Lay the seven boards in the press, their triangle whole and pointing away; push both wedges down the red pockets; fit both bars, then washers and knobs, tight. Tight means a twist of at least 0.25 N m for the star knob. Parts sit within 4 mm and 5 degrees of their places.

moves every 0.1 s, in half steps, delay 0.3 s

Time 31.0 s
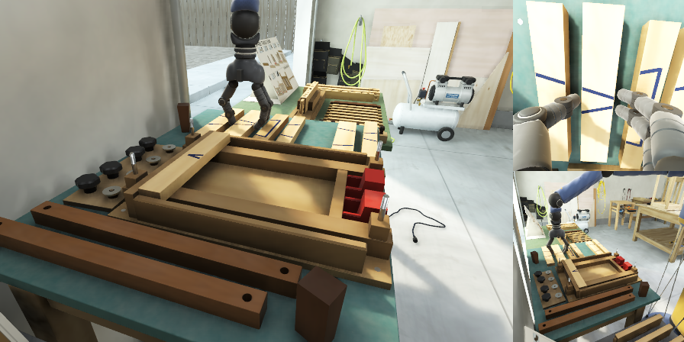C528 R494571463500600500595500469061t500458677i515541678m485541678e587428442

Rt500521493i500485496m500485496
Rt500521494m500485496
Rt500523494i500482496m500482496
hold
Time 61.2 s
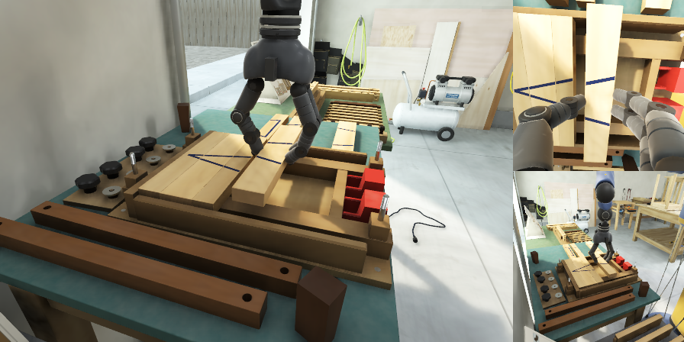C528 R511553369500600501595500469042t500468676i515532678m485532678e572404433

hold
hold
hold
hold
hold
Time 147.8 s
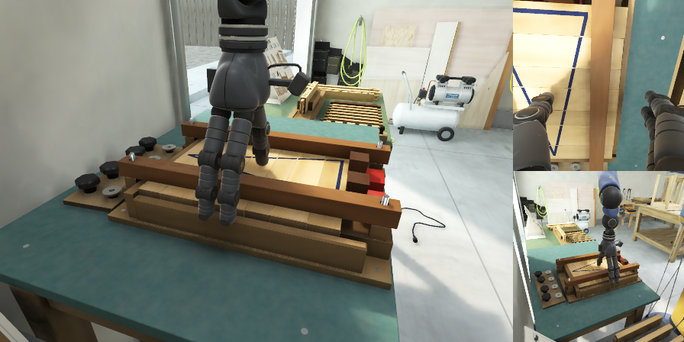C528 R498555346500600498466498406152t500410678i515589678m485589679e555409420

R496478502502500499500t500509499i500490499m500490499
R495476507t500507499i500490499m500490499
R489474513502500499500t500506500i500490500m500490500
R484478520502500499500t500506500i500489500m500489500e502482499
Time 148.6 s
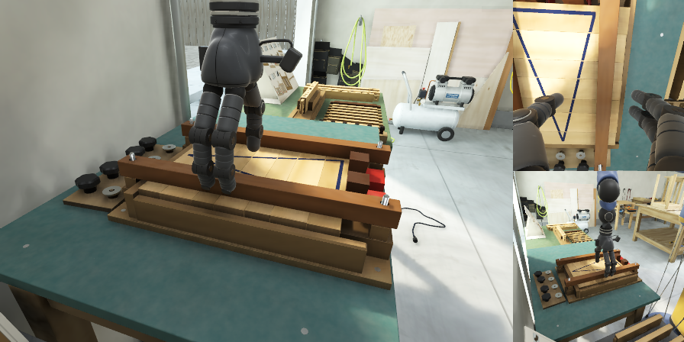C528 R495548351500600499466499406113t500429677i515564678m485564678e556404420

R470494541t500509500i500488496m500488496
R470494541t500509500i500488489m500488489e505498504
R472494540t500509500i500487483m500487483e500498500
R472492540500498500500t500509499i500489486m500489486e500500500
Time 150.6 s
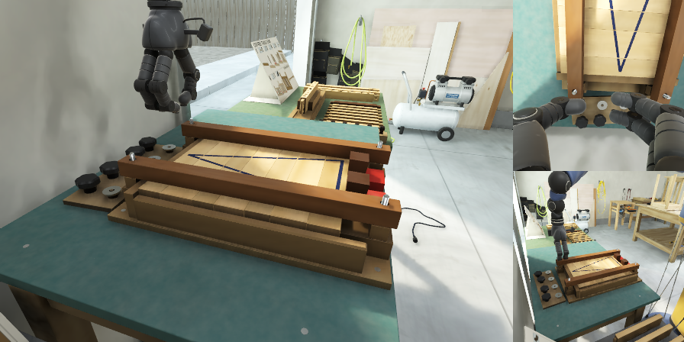C528 R461543398500600498468498405036t500469659i515528660m485528660e556401419

R473498538e483540489
R477508533
R481524528
R485542519
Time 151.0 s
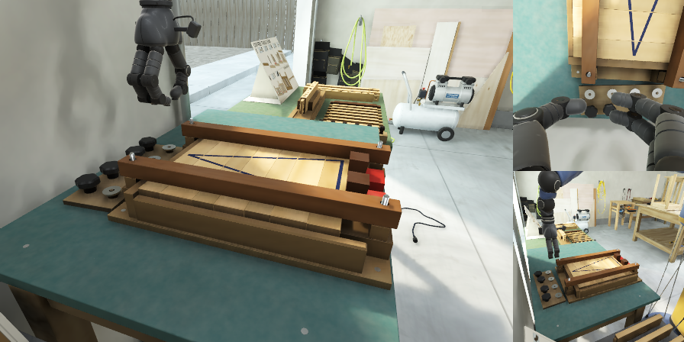C528 R454542409500600498468498405036t500470659i515528660m485528660e553404417

R490558510
R496566505
R498566501
R501554497
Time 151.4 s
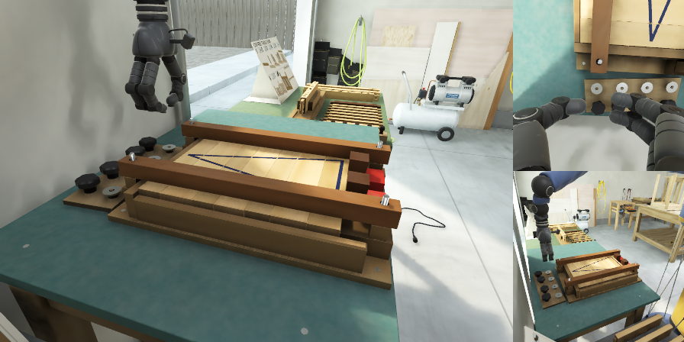C528 R449550415500600498468498405036t500470659i515528660m485528660e550412415

R503540496e490548490
R502520499e497540495
Re495528496
R501498497500500500500
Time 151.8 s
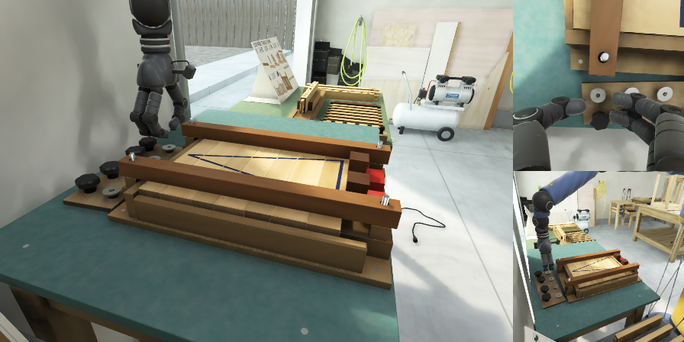C528 R449564415500600498468498405036t500470659i515528660m485528660e547423412

hold
hold
hold
R501498497500494500500
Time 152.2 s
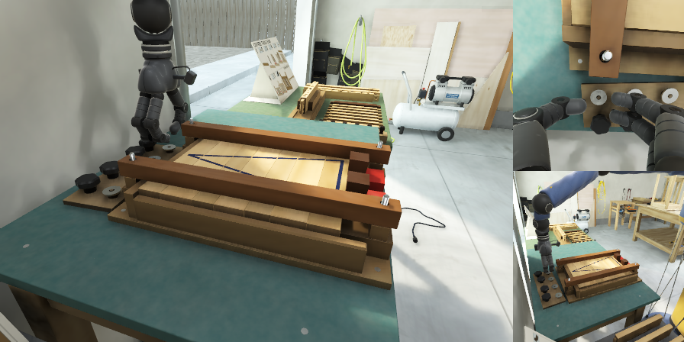C528 R449566415500600498468498405036t500470659i515528660m485528660e547427412

R501500497500490500500
R503502496501490502500
R503504496501488502500
R503504496500488500500
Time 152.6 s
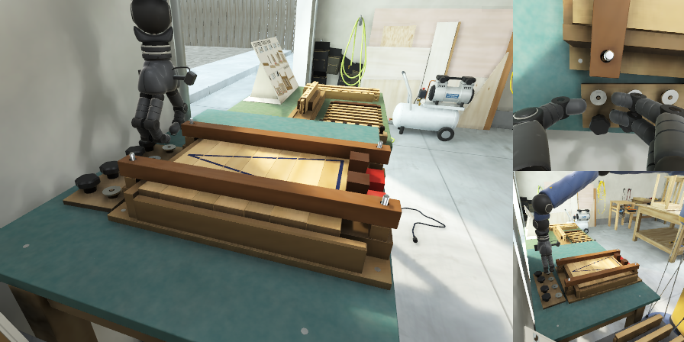C528 R449566415500600498471498404036t500470659i515528660m485528660e547427412

R500504496500490500500
R501506497500494500500
R501508497
R501514497
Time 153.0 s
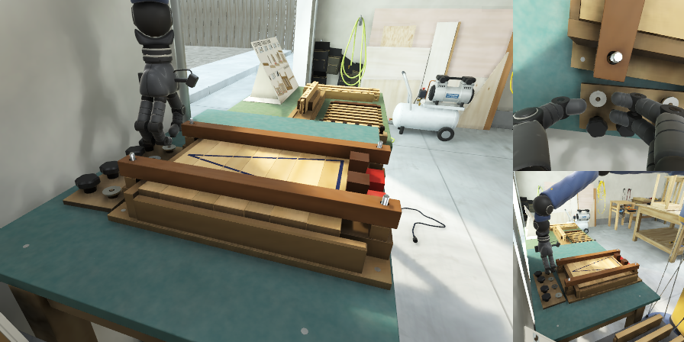C528 R449568415500600498479498402036t500470659i515528660m485528660e547427412

R503518496
R503516496
R501510497
hold
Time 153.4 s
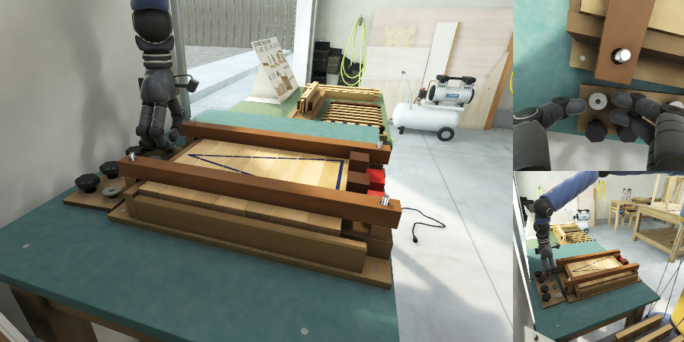C528 R449571415500600498481498402036t500470659i515528660m485528660e546429411

hold
hold
R502498499
Rt500504500i500496500m500496500
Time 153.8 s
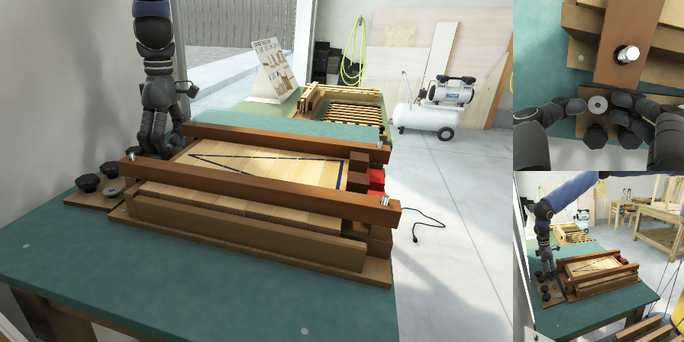C528 R449573415500600498481498402036t500470659i515528660m485528660e546431410

Ri500495500m500495500
Rt500504500i500495500m500495500
Rt500503500i500495500m500495500
Rt500503500i500495500m500495500
Rt500503500i500495500m500495500
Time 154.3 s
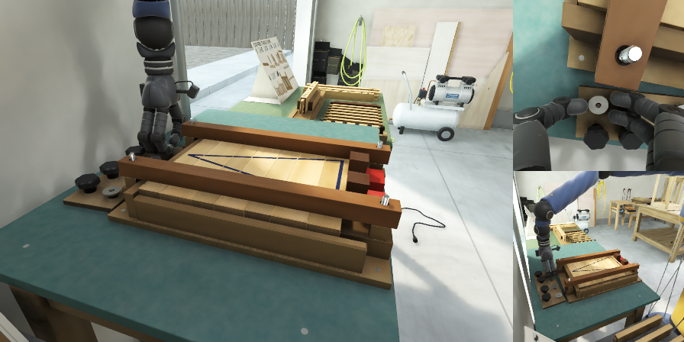C528 R449574415500600498481498402030t500473659i515525660m485526660e546431410

Rt500498500i500499500m500495500
Rt500500499m500499500
Rt500502498i500498499m500499499
Rt500505498i500497499m500499499
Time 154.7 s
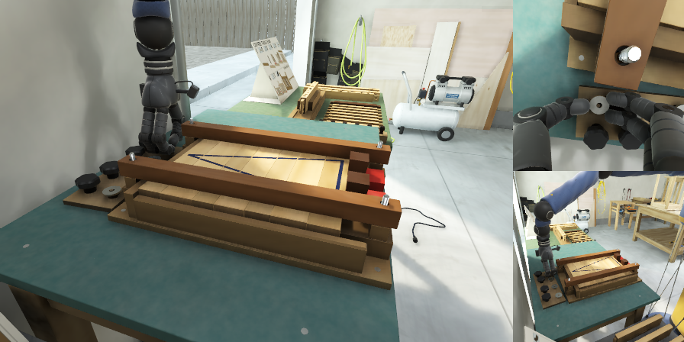C528 R449574415500600498481498402022t500476659i515521660m485520660e546431410

Rt500503499i500498499m500500499
Ri500498499m500499499
R503496496t500503499i500497499m500498499
R501490497
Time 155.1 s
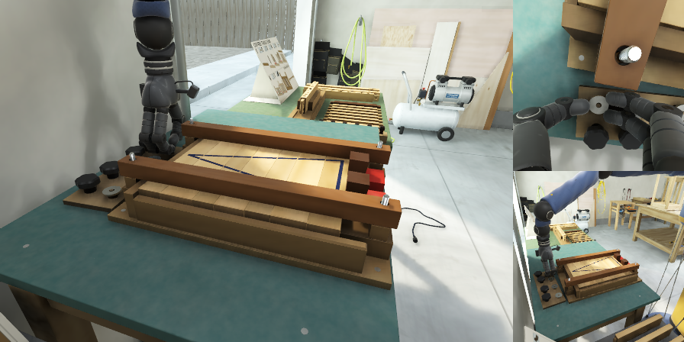C528 R449574415500600498481498402022t500475658i515520660m485519660e546431410

R501484497i500497499
R501476497t500502500i500497499m500498500
R501464497
R501444497502500499500
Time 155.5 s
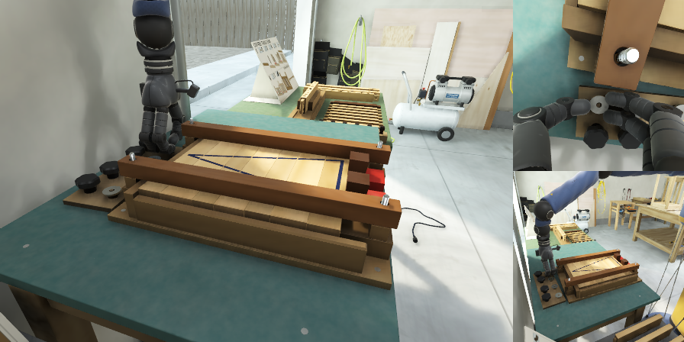C528 R449573415500600498481498402019t500477658i515519660m485518659e546431410

R504428495t500503499e502456504
R518420490502500499500e513446516
R534422486i500497499m500498499e527446529
R555440479e542456539
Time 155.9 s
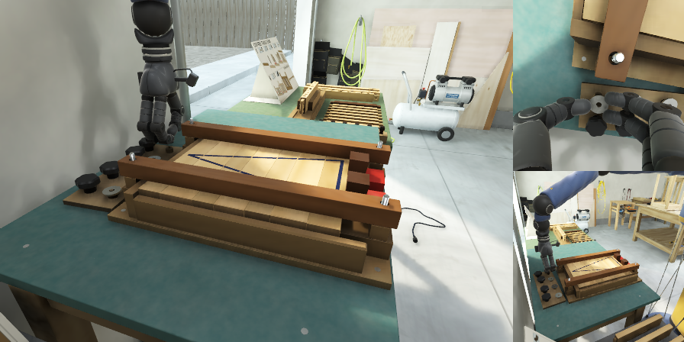C528 R449567415500600498481498402018t500477659i515518660m485517660e547426412

R576456473e555464547
R597476466e564474552
R612490460
R616496458499500498500
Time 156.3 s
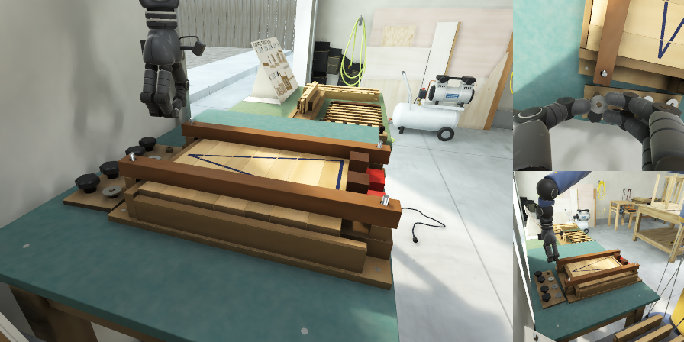C528 R454551413499600500481500402018t500477659i515518660m485517660e555412420

R618498457e570494546
R618496457e568494541
R618496457e568496538
R619498456e569500535
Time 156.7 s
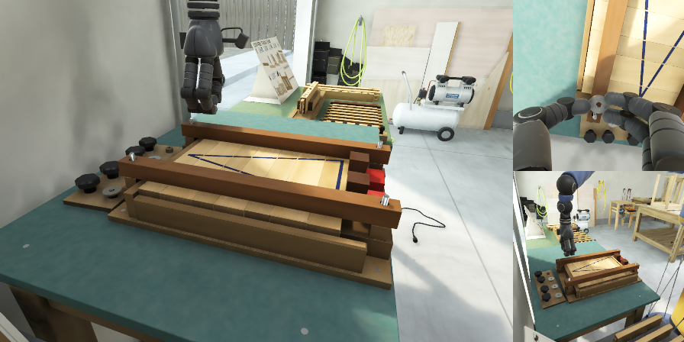C528 R480547405499600500481500402018t500477659i515518660m485517660e572406433

R619498456e567502532
R620496458e572504532
R620496458e570504528
R619498456e565506524
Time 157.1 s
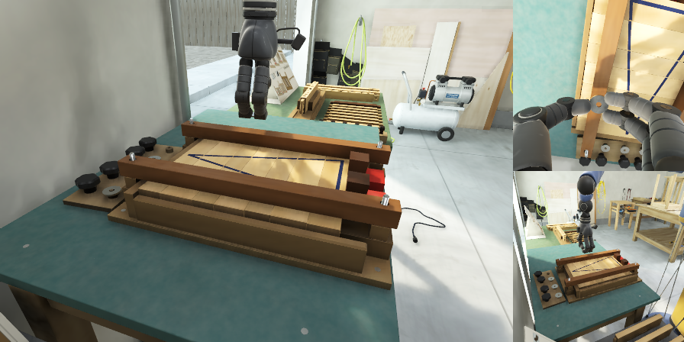C528 R503546397499600500481500402018t500477659i515518660m485517660e589404442

R615496456e562504521
R610498459e563518520
R598502463e569546522
R582508471e560548518
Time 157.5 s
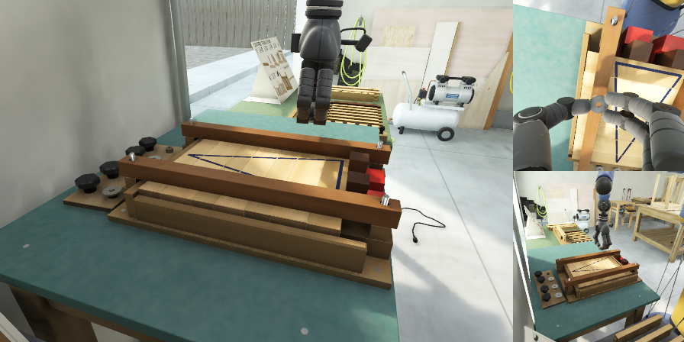C528 R533546388499600500481500402018t500477659i515518660m485517660e604404448

R561512478
R539514484
R523514488501500497500
R510510493
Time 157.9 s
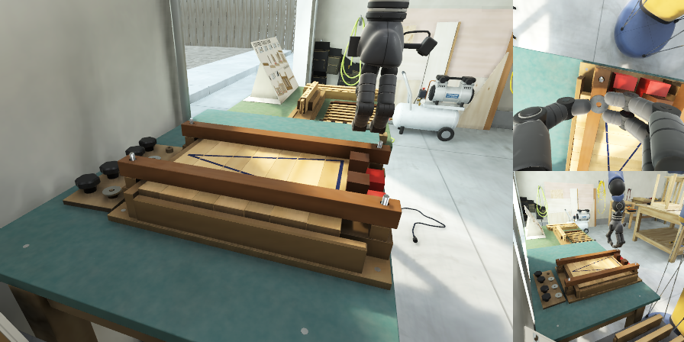C528 R554546380500600500481500402018t500477659i515518660m485517660e618410453

R503508496
hold
hold
hold
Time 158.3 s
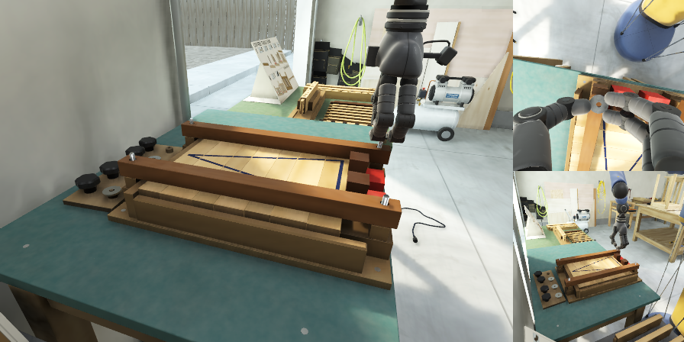C528 R560549378501600500481500402018t500477659i515518660m485517660e619413454

hold
hold
R503500496
R504502495
R505502497
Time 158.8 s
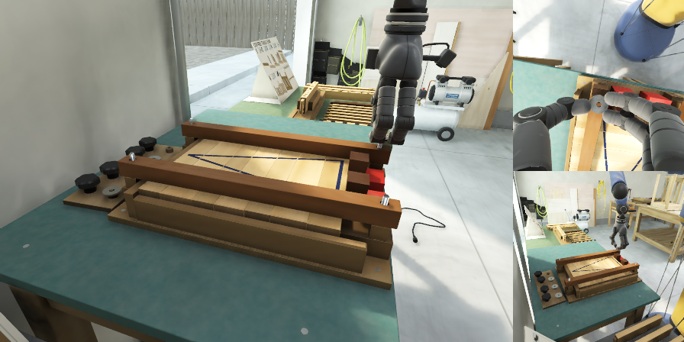C528 R561550379501600500481500402018t500477659i515518660m485517660e619414454

R504502498
R501504497
R498506496
R499506498
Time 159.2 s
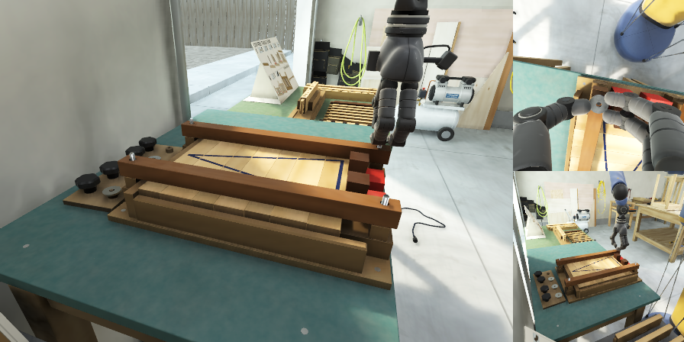C528 R561551378501600500481500402018t500477659i515518660m485517660e620414454

R501508497501500502500
R501506497
hold
hold
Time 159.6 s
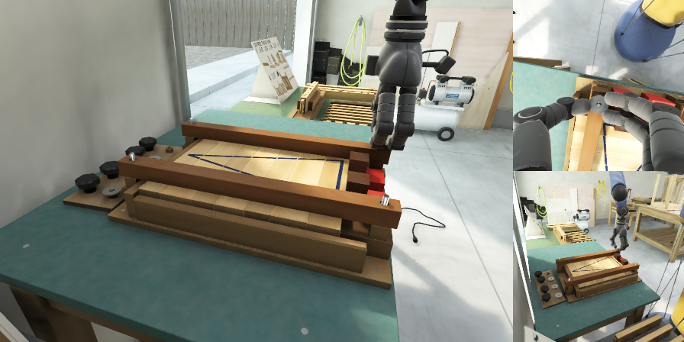C528 R561553378501600500481500402018t500477659i515518660m485517660e619416454

hold
Rt500502499i500499500m500499500
R501496497t500499500i500499500m500499500
R501494497t500498500i500502500m500502500
Rt500497500i500503500m500503500
Rt500496500i500505500m500505500
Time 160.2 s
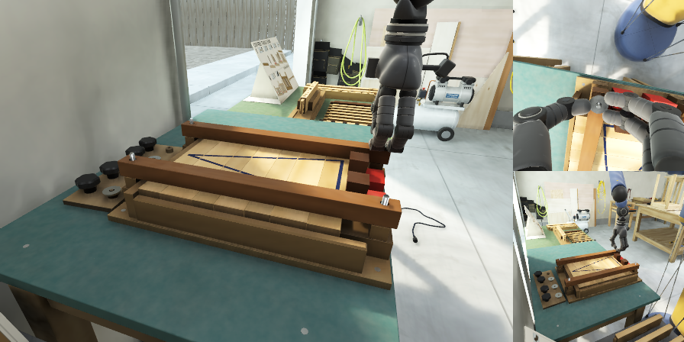C528 R561554378500600500481500402018t500477659i515518660m485517660e620417454

R501496497t500494500i500509500m500510500
R501490497
R498482496
R495476498
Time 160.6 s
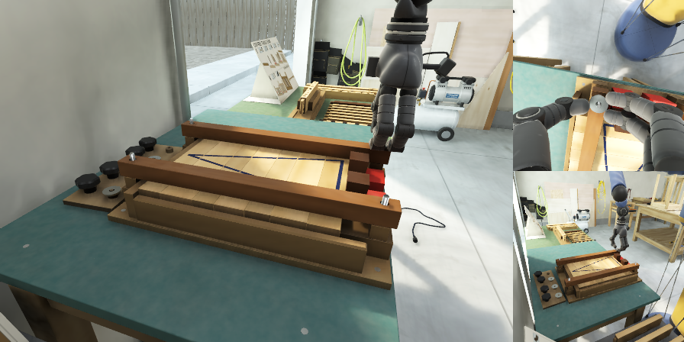C528 R561554378500600500481500402023t500474659i515521660m485520660e620416454

R486472499
R467472502500502500500e486476496
R449476507
R426482510500502500500
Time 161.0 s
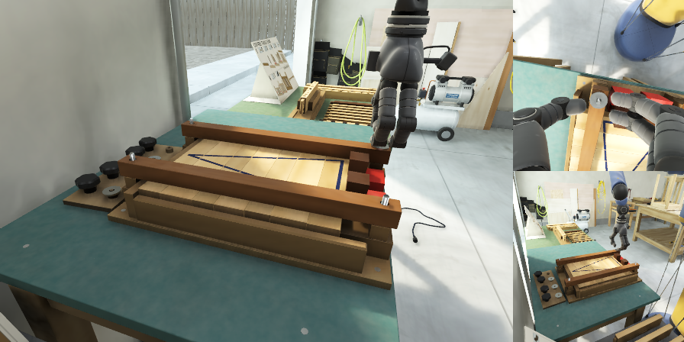C528 R561551379500600500481500402036t500470659i515528660m485528660e620415454

R409490513500504500500
R396498518e438494481
R390502519500504500500
R382502518
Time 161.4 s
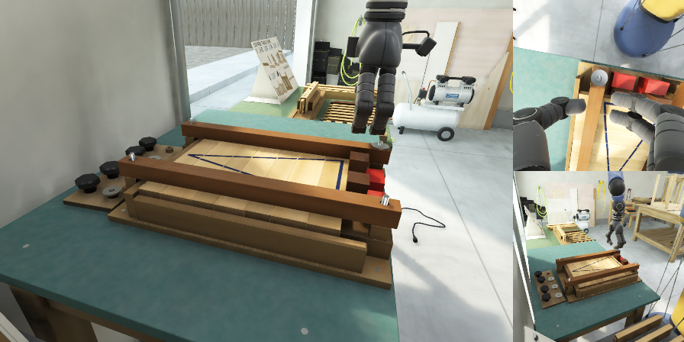C528 R549546380500600500480500402036t500469659i515528660m485528660e614410452

R382502518501504502500e431504474
R383500520501504502500e432506471
R385502519501504502500e434508470
R385504519e432510466
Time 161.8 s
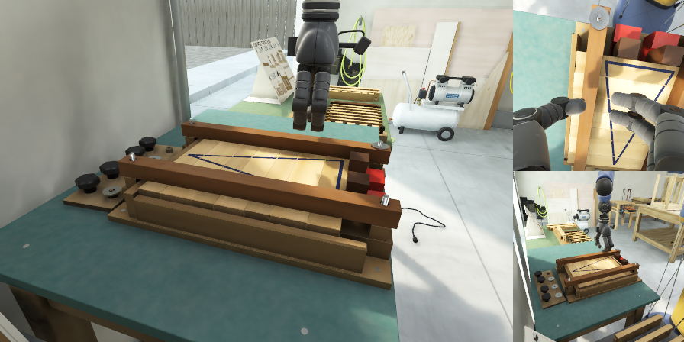C528 R528547384501600499477499403036t500469659i515528660m485528660e598410447

R382500518501502502500e425512459
R384502517501504502500e426516456
R382502518e427518453
R385502519502504504500e427518449
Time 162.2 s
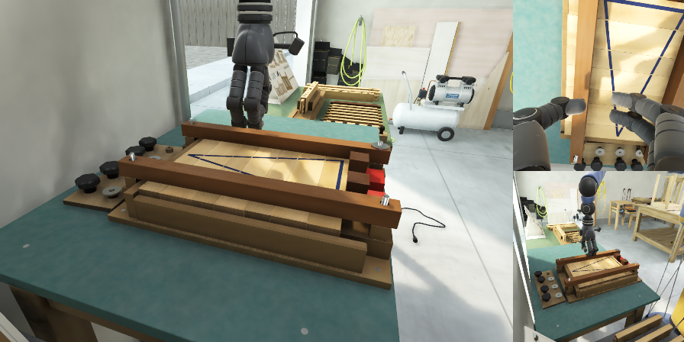C528 R498548389501600499474499403036t500469659i515528660m485528660e581411439

R387504518501504502500e425518445
R393508517501504502500e423526437
R406518515e427534437
R425530513502502504500e441540445
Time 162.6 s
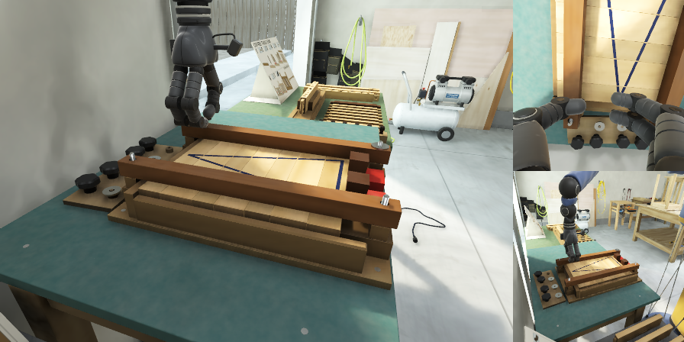C528 R472549393501600498472498404036t500469659i515528660m485528660e564414428

R444542510502502504500e451548451
R466548505e466550462
R483548502e478542471
R496540500
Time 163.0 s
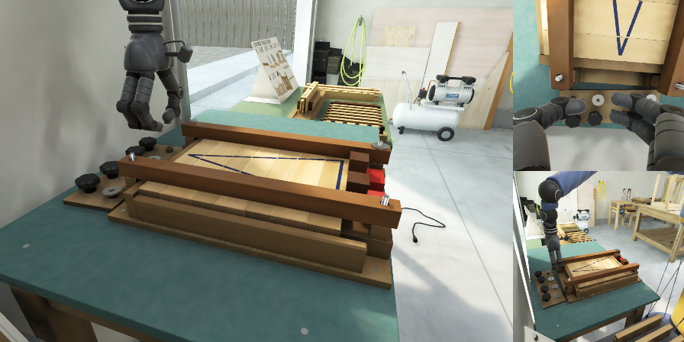C528 R450554397501600497470498405036t500469659i515528660m485528660e549420414

R501526497
R504512498
R504502498
R501498497
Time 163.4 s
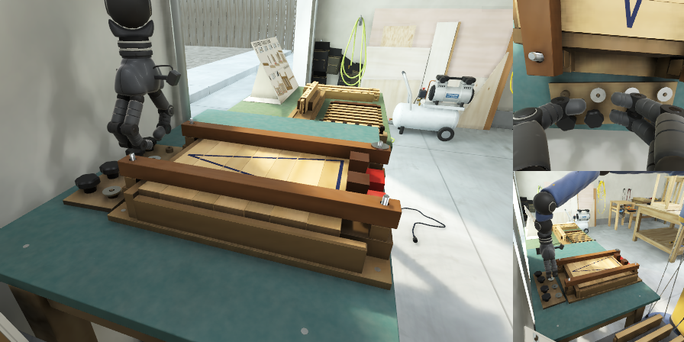C528 R444564398500600497469498405036t500470659i515528660m485528660e543427408

hold
hold
hold
R501504497
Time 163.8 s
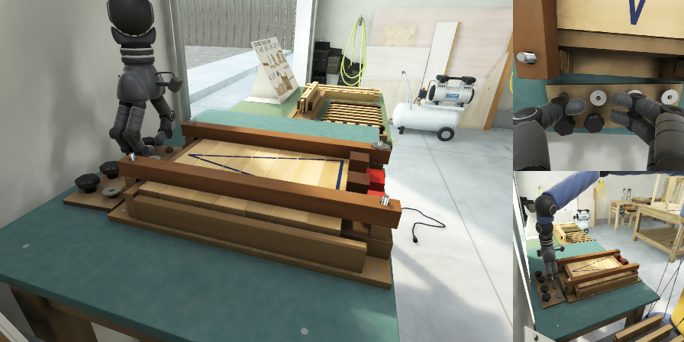C528 R445566398500600498469498405036t500470659i515528660m485528660e543429408

R501512497
R501520497
R501524497
R501524497
R501518497
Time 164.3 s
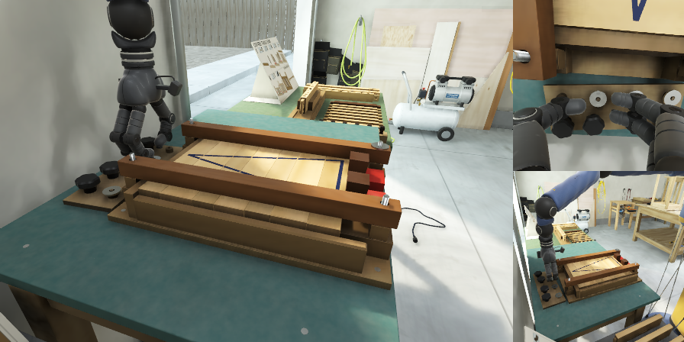C528 R445568398500600498469498405036t500470659i515528660m485528660e543430407

hold
hold
hold
hold
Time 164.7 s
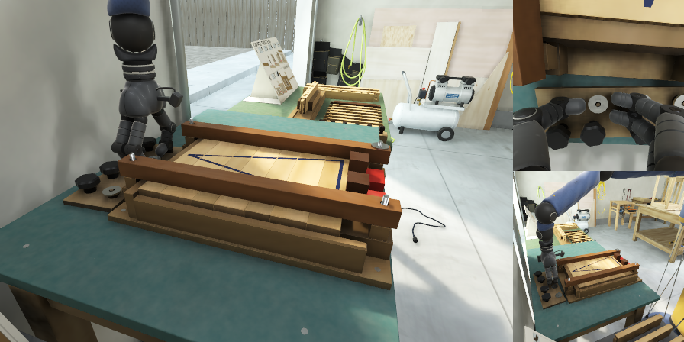C528 R444573398500600498469498405036t500470659i515528660m485528660e542434406

R501498497t500506500i500496500m500496500
Rt500507500i500495500m500495500
Ri500495500
Ri500495500m500495500
Rt500497500i500495500m500495500
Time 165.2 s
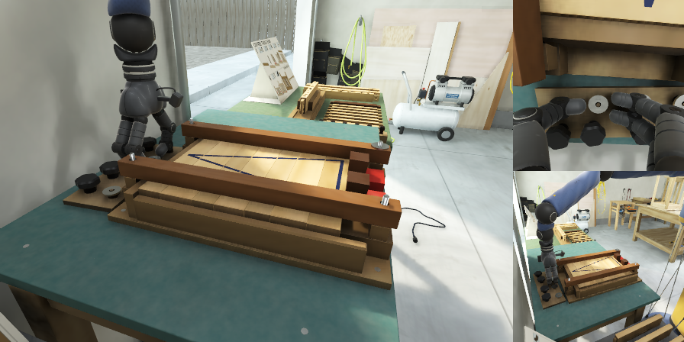C528 R444573398500600498469498405034t500471659i515528660m485528660e542434406

Ri500495500m500495500
Ri500495500m500495500
Ri500495500m500495500
Ri500495500m500495500
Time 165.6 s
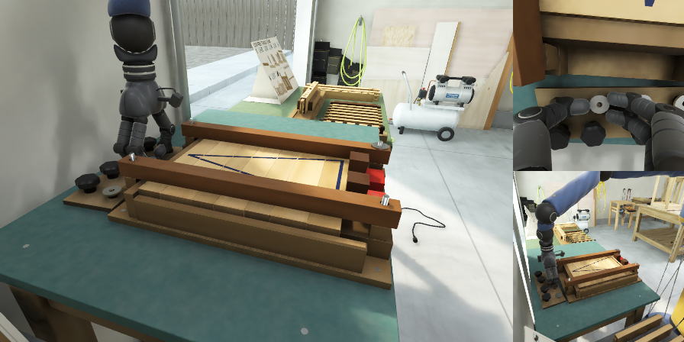C528 R444573398500600498469498405024t500475659i515521660m485522660e542434406

Ri500500501m500499500
Rt500505499i500500499
Rt500506498i500499499m500500499
Rm500499499
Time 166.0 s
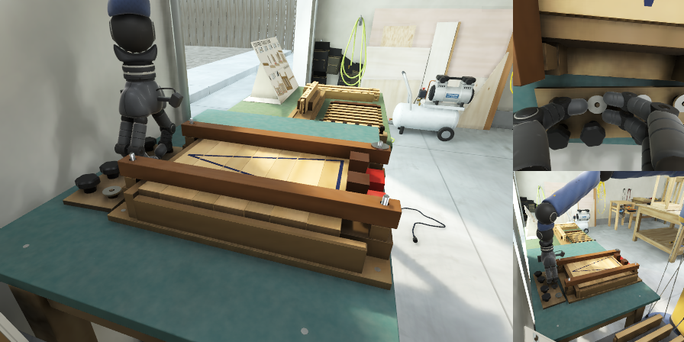C528 R444573398500600498469498405021t500472659i515516660m485516660e542434406

Rt500505499i500497499m500497499
R503496496
R503492496i500496499
R501488497m500497499
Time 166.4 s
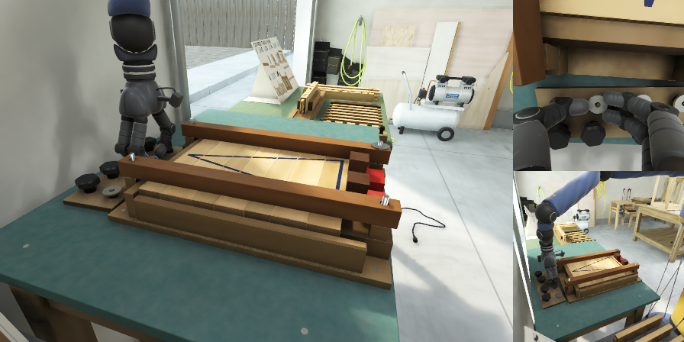C528 R444573398500600498469498405019t500475658i515516660m485517660e542434406

R501478497
R504468498502502499500
R507456501
R514444504502500499500
